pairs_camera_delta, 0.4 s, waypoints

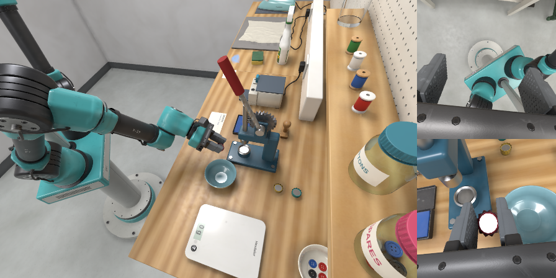R 41 21 710, 88 46 11, -33 77 -54, 27. L -457 -455 583, 45 71 54, -43 70 -57, 94. Camera 1572, -12 -60 -79

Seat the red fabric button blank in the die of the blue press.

R: position x=+18 y=-25 z=+40 rotation rx=-0.9 ry=+0.7 rz=-1.3 grip=-27 | L: position x=+0 y=+0 z=+0
